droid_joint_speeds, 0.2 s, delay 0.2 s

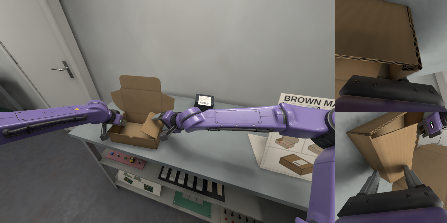R joints 129 40 61 119 -99 -37 135, 540 -9 81, 61 53 -59, 20 62 76, 66. L joints 139 40 38 103 -68 -46 48, 616 199 27, 55 -15 -82, 31 95 3, 14. Torso joints 575. Base. Camera 136 -8 455, 80 -8 -60, -10 -100 0

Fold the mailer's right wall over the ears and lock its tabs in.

[0.06, -0.36, -0.02, -0.22, 0.40, -0.44, -0.11, 0.34, 0.00, 0.00, 0.00, 0.00, 0.01, 0.00, -0.01, 0.93, -0.001, 0.000, 0.000, 0.00]
